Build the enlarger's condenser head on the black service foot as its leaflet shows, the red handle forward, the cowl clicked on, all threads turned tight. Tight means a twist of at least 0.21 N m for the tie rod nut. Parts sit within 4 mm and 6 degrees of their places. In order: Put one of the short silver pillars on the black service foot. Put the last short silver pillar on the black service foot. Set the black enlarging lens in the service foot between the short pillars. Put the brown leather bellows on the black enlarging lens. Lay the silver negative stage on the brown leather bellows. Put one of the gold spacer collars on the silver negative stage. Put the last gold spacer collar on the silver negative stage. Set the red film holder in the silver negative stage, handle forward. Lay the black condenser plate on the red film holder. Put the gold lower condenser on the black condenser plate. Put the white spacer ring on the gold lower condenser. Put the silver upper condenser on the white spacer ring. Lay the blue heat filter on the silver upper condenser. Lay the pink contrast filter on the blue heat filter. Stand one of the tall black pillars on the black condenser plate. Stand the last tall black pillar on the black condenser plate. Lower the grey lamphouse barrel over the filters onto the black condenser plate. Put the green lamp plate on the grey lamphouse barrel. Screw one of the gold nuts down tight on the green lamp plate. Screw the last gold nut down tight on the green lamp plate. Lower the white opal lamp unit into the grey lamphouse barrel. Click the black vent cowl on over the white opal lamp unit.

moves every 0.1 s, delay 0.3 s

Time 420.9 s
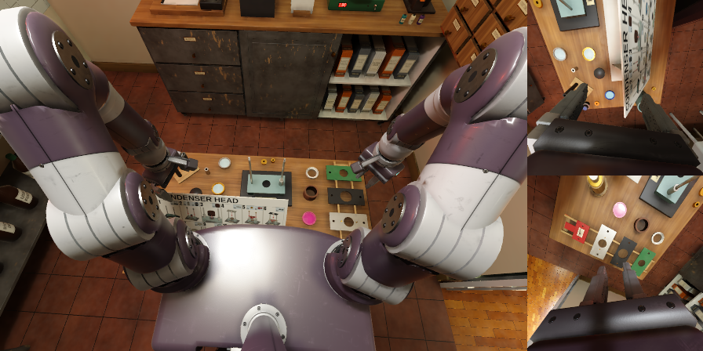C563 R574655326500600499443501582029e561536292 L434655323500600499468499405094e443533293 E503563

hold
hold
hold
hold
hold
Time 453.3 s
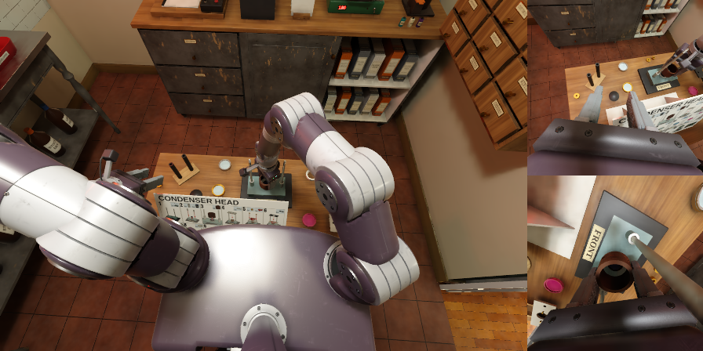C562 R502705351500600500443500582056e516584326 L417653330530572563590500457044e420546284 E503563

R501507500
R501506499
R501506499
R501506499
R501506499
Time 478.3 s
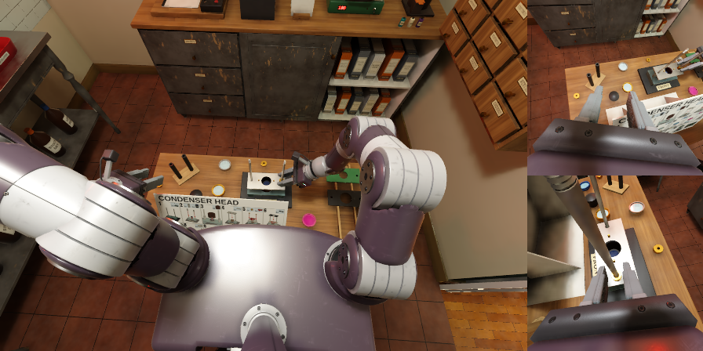C562 R516702350430571505509502600029e555595325 L417653330530572563590500457044e420546284 E503563

R547477487499487493500
R550481487500485491500
R551483486500484490500
R552484485500483490500e518480497 Le501500500
R552485485501483489500
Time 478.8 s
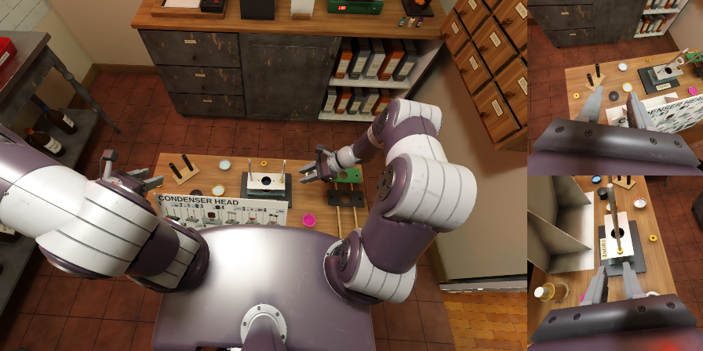C562 R538686346435576497495500600029e569578320 L417653331530572563590500457044e420546284 E503563

R553486486502482489500
R553486486503481489500
R553485486503481489500
R553485486504481489500
R553485487505481490500
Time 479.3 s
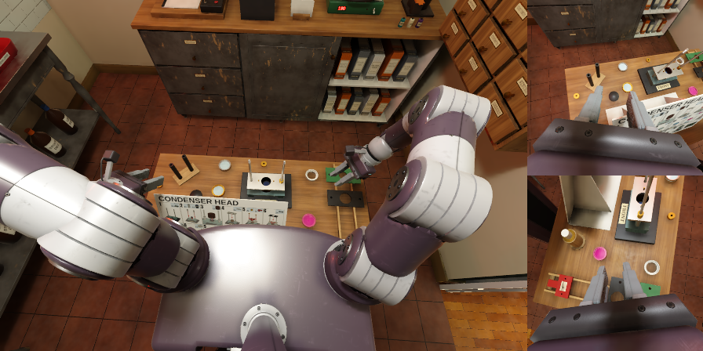C562 R566678339454587482464500593029e577569315 L416654330530572563590500457044e420546284 E503563

R553485488506481490500
R553485488506481491500
R553484488507482491500
R553484488507482492500
R552484489507482492500
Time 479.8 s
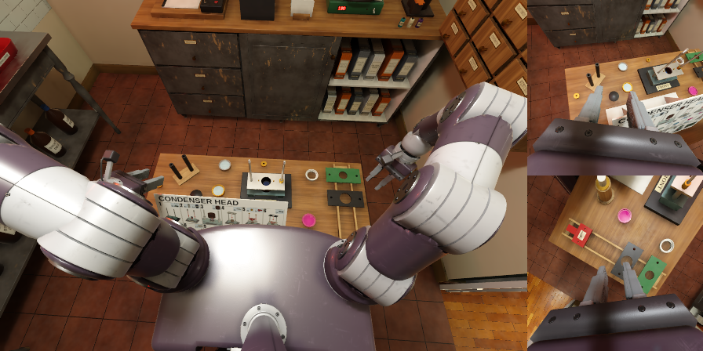C562 R592671334474595480437499577029e582564309 L416654331530572563590500457044e420546284 E503563

R552484489508483493500
R551483489508484494500
R550484490508485495500
R547485490507486496500
R538488491505489497500
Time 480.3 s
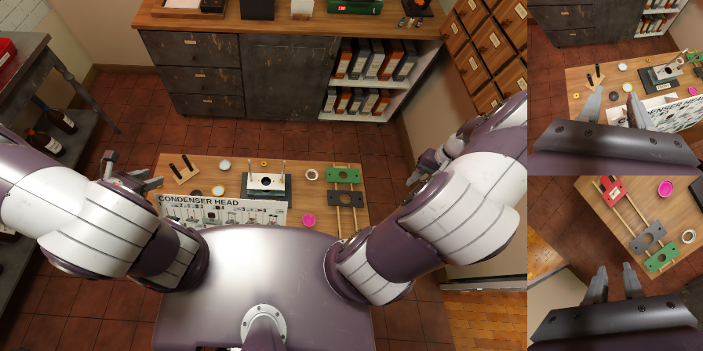C562 R623662328493599490413499550029e590559299 L416654331530572563590500457044e420546284 E503563

R528490494504492497500
R515494497
hold
hold
hold
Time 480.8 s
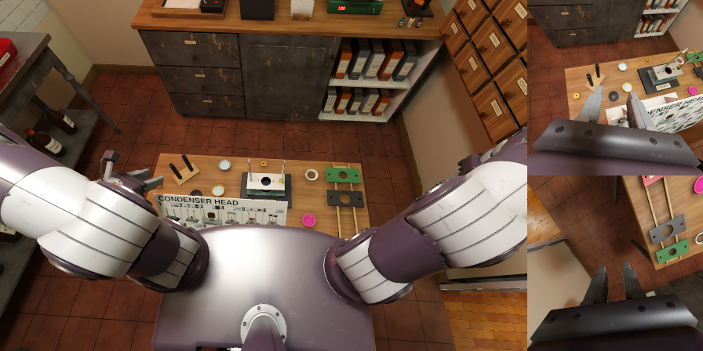C562 R642657324499600500405499531029e596559294 L416653331530572563590500457044e419546284 E503563

hold
hold
R499499500
hold
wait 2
B497499500
